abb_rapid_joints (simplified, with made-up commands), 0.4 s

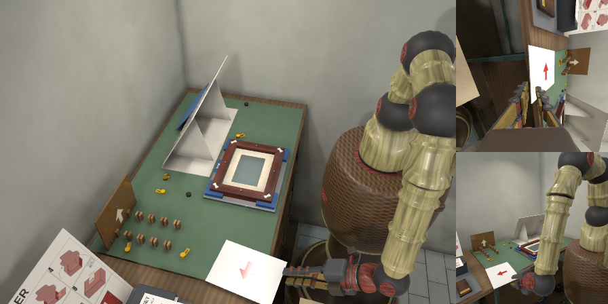R joints -71 17 62 84 -71 61 71, 385 323 31, 74 -39 -54, 48 -26 84, 17. Torso joints 299. Base. Camera 576 845 1035, -3 -72 -69, -100 7 -3
MoveAbsJ [-71.0,16.8,61.9,84.4,-71.3,61.2,71.3], v10, fine, tool0;
g_MoveTo 17.0;
Set_torso [299.4];
Set_base [0.0,0.0,0.0];

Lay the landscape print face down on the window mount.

MoveAbsJ [-70.9,16.6,62.0,84.6,-71.3,61.1,71.4], v10, fine, tool0;
Set_base [0.1,-0.1,0.0];
